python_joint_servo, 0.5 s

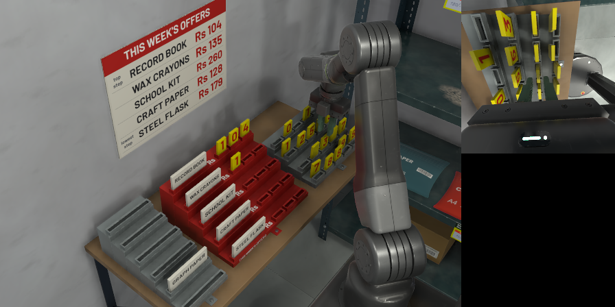R joints 38 42 78 0 60 -129, 442 -382 114, 0 1 -100, -100 0 0, 22. Torso joints 433. Base. Camera -133 760 1129, 48 -58 -67, -77 -64 0
arm.servo_j([0.666, 0.736, 1.367, 0.009, 1.045, -2.243])
arm.gripper.move(0.022)
torso.move(0.433)
base.move(0.000, 0.000, 0.000)

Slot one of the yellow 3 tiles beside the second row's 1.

arm.servo_j([0.669, 0.751, 1.372, 0.004, 1.022, -2.245])
